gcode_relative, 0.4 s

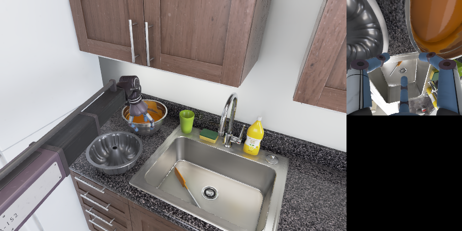R 854 122 1061, 17 -14 -98, 81 -55 22, 72, tips 0 -44 147, 38 22 146, -38 22 146. Camera 92 -447 1759, 73 39 -56, 48 -88 1

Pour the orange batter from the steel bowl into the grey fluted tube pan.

G91 G1 X31.3 Y85.2 Z6.2 A-2.6 B-4.5 C-1.8 S72.0
